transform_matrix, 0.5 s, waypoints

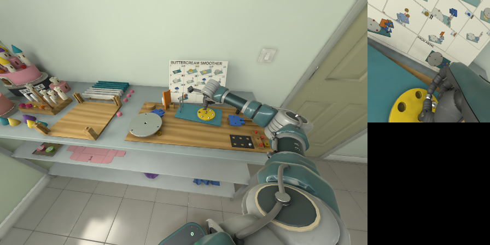R 596 -461 55, 1 0 -100, 72 -70 1, 3, tips 18 33 106, 18 58 108, 7 44 64, -10 41 58, -22 41 52. Base. Head -29 46. Camera 125 -44 554, 61 -33 -72, -48 -88 0
matrix: 0.699 0.715 0.012 0.596 0.715 -0.699 -0.005 -0.461 0.005 0.012 -1.000 0.055; gripper: 0.003; thumb: 0.018 0.033 0.106; index: 0.018 0.058 0.108; middle: 0.007 0.044 0.064; ring: -0.010 0.041 0.058; little: -0.022 0.041 0.052
base: 0.000 0.000 0.000
head: -0.501 0.801

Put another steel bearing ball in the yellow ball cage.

matrix: 0.701 0.713 0.020 0.609 0.713 -0.701 -0.015 -0.461 0.003 0.024 -1.000 0.035; gripper: 0.001; thumb: 0.018 0.036 0.105; index: 0.019 0.053 0.106; middle: 0.007 0.045 0.064; ring: -0.010 0.042 0.058; little: -0.021 0.041 0.052
base: 0.000 0.000 -0.001
head: -0.499 0.801
